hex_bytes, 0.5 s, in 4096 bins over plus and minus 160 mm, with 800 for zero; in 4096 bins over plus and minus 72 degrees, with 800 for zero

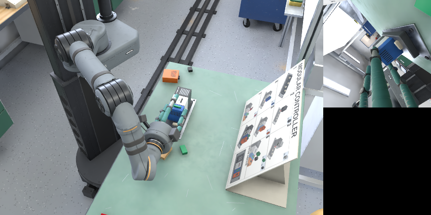R 29 834 776, 36 7 93, -3 100 -7, 67. Camera 934, -2 74 68, 100 3 0

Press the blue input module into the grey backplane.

8017FE8037FB7FA80259C
